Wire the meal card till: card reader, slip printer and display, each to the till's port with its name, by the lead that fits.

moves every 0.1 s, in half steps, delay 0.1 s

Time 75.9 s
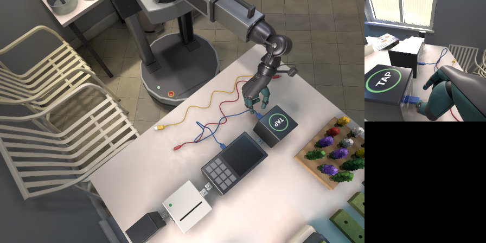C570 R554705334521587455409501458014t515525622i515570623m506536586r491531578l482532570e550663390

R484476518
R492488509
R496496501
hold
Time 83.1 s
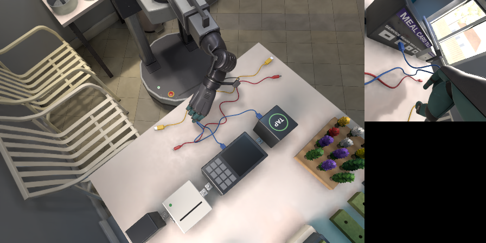C570 R494709328452587493480481404016t515523622i515572623m506536586r491531578l482532570e510670382

R446510490513480526500
R447510491514478527500
R448512490514478527500
R451512490512480524500
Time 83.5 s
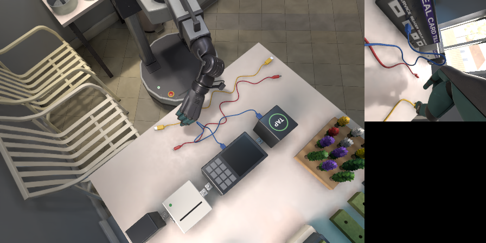C570 R482711326436576492499489401016t515523622i515572623m506536586r491531578l482532570e502673381

R453510492510482522500
R459508494511484520500
R468506495508488517500
R483504495505494509500
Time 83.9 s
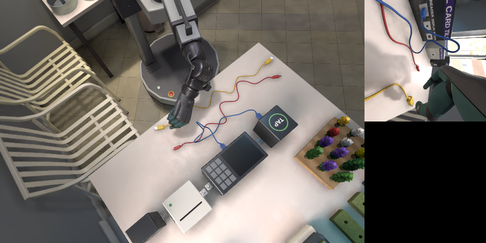C570 R472713325426566489513499401016t515523622i515572623m506536586r491531578l482532570e495676381

hold
hold
R500500500
hold
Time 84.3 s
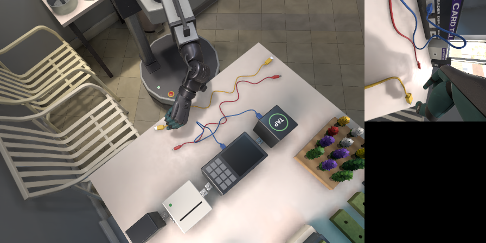C570 R470713324424564489515500401016t515523622i515572623m506536586r491531578l482532570e495676381

hold
R490508498t500503500
R479518496i500498500
R469526497
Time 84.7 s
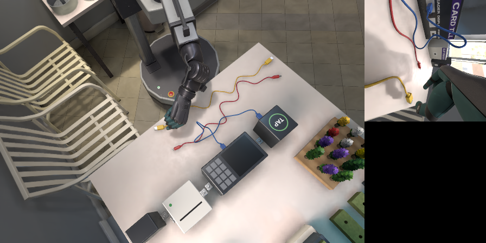C570 R468714324424564489515500401015t515524622i515572623m506536586r491531578l482532570e493678381

R466532496i500498500
R476534496t500503499
R490532498t501511497i501492499m500499497r500500497l501500499
R496528498t499500500i499500500m500500501r500501500l501500501
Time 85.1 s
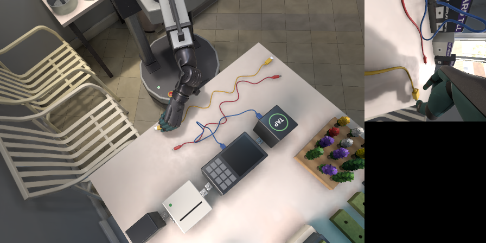C570 R463721324424564489515500401011t515527621i515570623m506536586r491531578l482532570e489684380

R499522498t500502500i500498500m500500501r500500499
Rt500507498i501492498m500499498r500499497l501500498
R502504499t500498501i500502500m500500501r500500501l500501501
Rt501495502r500500501
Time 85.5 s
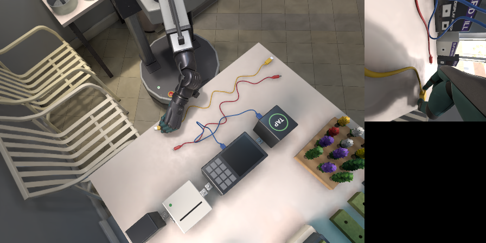C570 R462724324424564489515500401002t515533620i516564622m506536585r492531576l482532569e489686380

Rt501491502i499507501m500501502
Rt501492502i499505501
Rt502493501
Rt503495501i500501500
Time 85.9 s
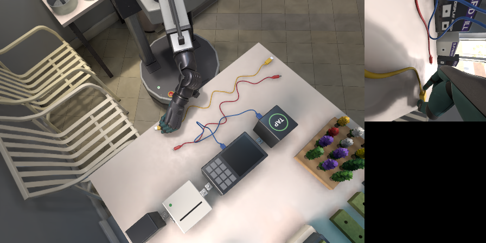C570 R463725324424564489515500401012t513526622i515570623m506536587r492531578l482533570e489686380

Ri500499500
Rt504497501i500498500
Rt503501501i500497500
Rt502505500i500494499
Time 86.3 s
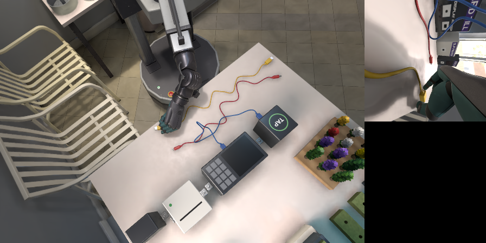C570 R463725324424564489515501401014t513524622i515570623m506536587r492531578l482533570e489686380

Rt502506500i501493499
Rt502507499
R499502498t502506499i500499500
Rt502506499i500501500
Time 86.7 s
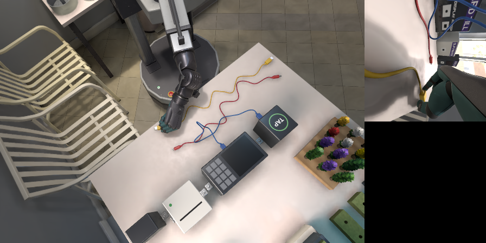C570 R463724324424564489515501401006t513529622i516564622m506536587r492531578l482533570e489686380

Rt502505500i500501500
Ri500499500
Rt502504500i500501500
Rt502505500
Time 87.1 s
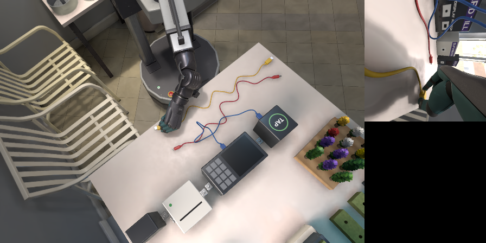C570 R462724324424564489515500401002t513533622i515564622m506536587r492531578l482533570e489686380

Rt502505500i500499500
Rt502500500i500501500
Rt502504498m500500499r500500499
Rt503511496i501493499m500499496r500499496l501499497
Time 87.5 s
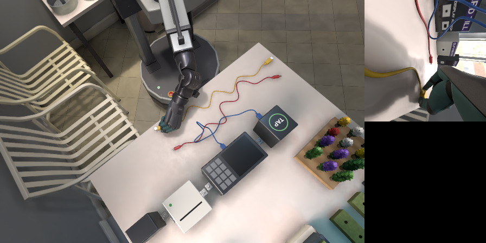C570 R462724324424564489515500401001t513535622i515565623m506536587r492531578l482533570e489686380

Rt504517493i502486497m500498496
Ri502484496m500498496r500499496l502499496
Rt503516494i503483496m500498496r500499496l502500496
Rm500498496r500499496l502500496
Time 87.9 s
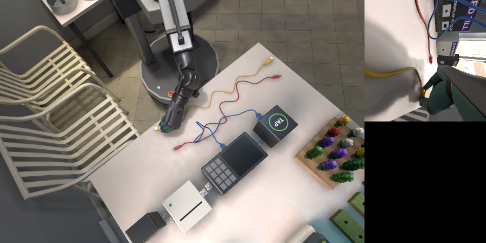C570 R462725324424564489515500401000t514538621i515564622m506535583r492530575l483531567e489686380

Rm500499496r500499496l501499496
Rm500499496r500499496l501499496
Ri502484496m500499496r500499496l500499496
Rm500499496r500499496
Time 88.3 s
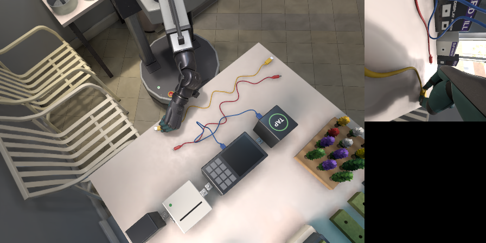C570 R462724324424564489515500401000t514538621i516564623m506533578r492529571l484531561e489686380

Ri502483496m500499496r500499496l500500497
Rm501499496r500499496
Rm501499496r500500496
hold
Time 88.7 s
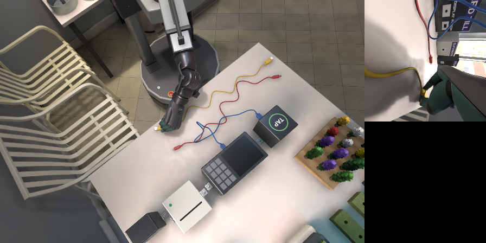C570 R462725324424564489515500401000t513537621i516564622m507532574r492528566l483530558e489686380

R500496500t504521491i504480494m500500497
R500486500t504522490i504479493r500501498
R500472497t503517493i502484495m500501498r500501497l501501500
R500456497t502509497i499491498
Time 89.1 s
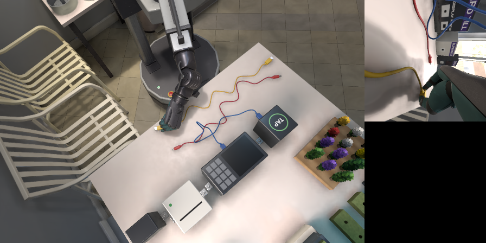C570 R463722324424564489515500401000t513538621i518563623m507532571r492528565l483531557e489683380

R499450498i499492498
R500450500
R500454500i501490498l500500501
R502464499
